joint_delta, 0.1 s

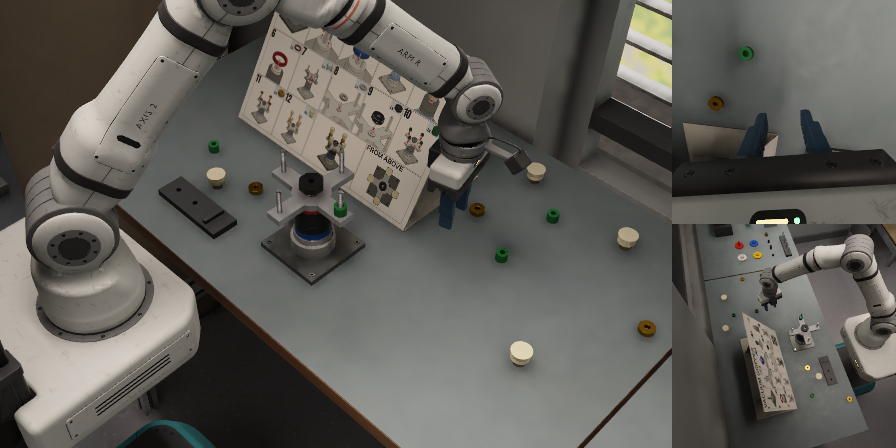R joints 31 32 101 0 49 46, 519 -281 114, -1 1 -100, -98 -21 1, 38. Torso joints 517. Base. Camera -301 -833 1068, 50 49 -71, 70 -72 0

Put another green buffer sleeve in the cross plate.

R506574418497503416500 B500500500
